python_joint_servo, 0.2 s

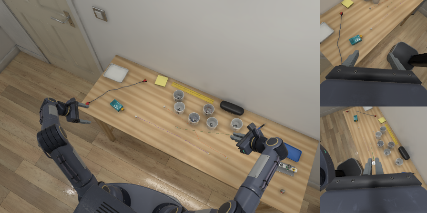R joints 28 12 4 79 22 79 90, 480 -336 419, 32 57 -76, 87 -50 0, 9. L joints 24 29 -29 83 37 74 55, 451 440 242, 30 -53 -79, -87 -50 0, 88. Torso joints 586. Camera 60 -153 1502, 39 15 -91, 29 -96 -4
right.servo_j([0.487, 0.208, 0.069, 1.379, 0.385, 1.373, 1.566])
right.gripper.move(0.009)
left.servo_j([0.422, 0.500, -0.500, 1.450, 0.653, 1.285, 0.966])
left.gripper.move(0.088)
torso.move(0.586)

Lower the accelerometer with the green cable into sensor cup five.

right.servo_j([0.444, 0.188, 0.085, 1.324, 0.393, 1.399, 1.665])
right.gripper.move(0.006)
